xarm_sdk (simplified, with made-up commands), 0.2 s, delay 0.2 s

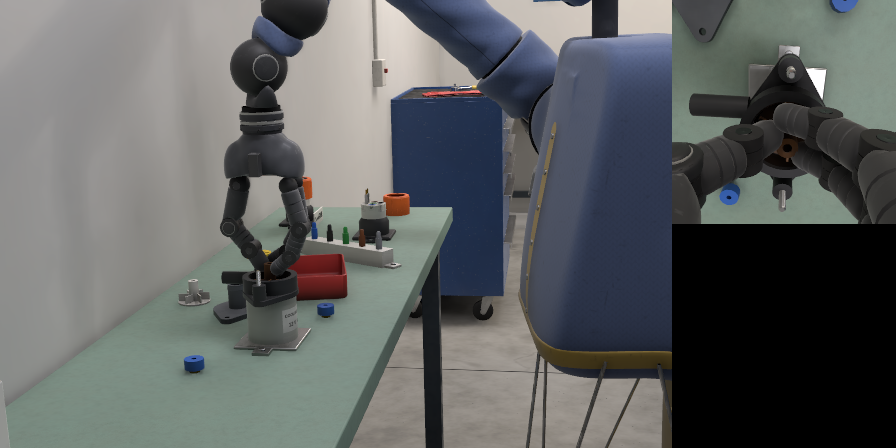R 550 215 117, 0 1 -100, -99 13 0, 0, tips 0 -12 175, 15 2 175, -15 16 178. Base. Camera 338 1512 435, 9 -98 -20, -100 -8 -4
arm.set_servo_cartesian([550.1, 214.6, 116.7, -179.8, 0.4, -97.6])
arm.set_gripper_position(0)
arm.move_thumb(0.0, -12.0, 175.5)
arm.move_index(15.2, 1.9, 174.6)
arm.move_middle(-15.2, 16.4, 178.0)
base.move(0.0, 0.0, 0.0)

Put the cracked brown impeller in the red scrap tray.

arm.set_servo_cartesian([549.3, 214.6, 148.6, -179.7, 0.4, -97.6])
arm.move_thumb(0.0, 4.2, 167.4)
arm.move_index(15.2, -4.1, 171.5)
arm.move_middle(-15.2, -0.7, 171.0)
base.move(-0.2, 0.0, 0.0)
